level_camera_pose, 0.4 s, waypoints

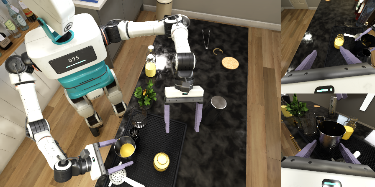R -108 777 157, 79 50 35, 41 0 -91, 99. L 130 637 213, 1 77 -64, -100 0 -1, 102. Camera 834, -4 86 51, 100 5 0
R473694289579550535541500409099 L532659303501577436400500499102

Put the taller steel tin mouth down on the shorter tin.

R478696291579550535541500409059 L551654320508576435401500488102
